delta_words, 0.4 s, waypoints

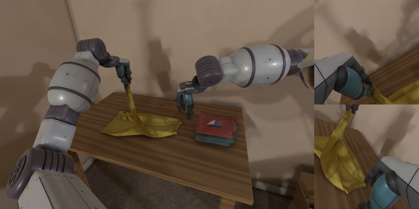R 110 400 657, 0 100 0, -33 0 94, 54, tips 21 21 153, 30 95 155, 6 95 155. L -175 287 796, 9 97 22, -35 24 -90, 0, tips 21 -49 154, 30 -68 156, 6 -63 155. Base. Camera 551, -3 48 88, 100 5 0

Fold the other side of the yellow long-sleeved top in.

R tipaway 0 close 1t500501500i500500500m499501501 L right 21 down 20 away 50 ccw 1t502481494i499513495m501507497 B500500500
